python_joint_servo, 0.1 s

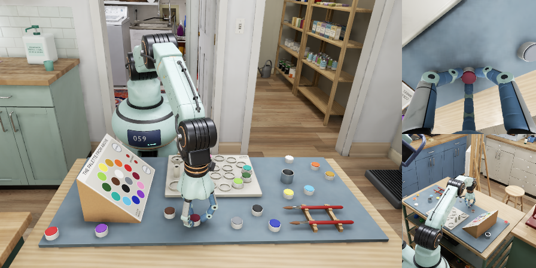R joints -18 57 54 -3 62 -11, 625 202 33, 1 0 -100, 87 49 1, 26, tips 0 -21 146, 18 10 145, -18 10 146. Torso joints 285. Base. Camera 1221 167 591, -89 7 -45, 6 100 3
arm.servo_j([-0.306, 0.998, 0.936, -0.049, 1.081, -0.186])
arm.gripper.move(0.026)
arm.move_thumb(0.000, -0.021, 0.146)
arm.move_index(0.018, 0.010, 0.145)
arm.move_middle(-0.018, 0.010, 0.146)
torso.move(0.285)
base.move(0.000, 0.000, 0.000)

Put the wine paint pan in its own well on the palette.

arm.servo_j([-0.308, 0.993, 0.942, -0.050, 1.079, -0.184])
arm.gripper.move(0.011)
arm.move_thumb(0.000, -0.010, 0.141)
arm.move_index(0.003, 0.001, 0.138)
arm.move_middle(-0.002, 0.001, 0.138)
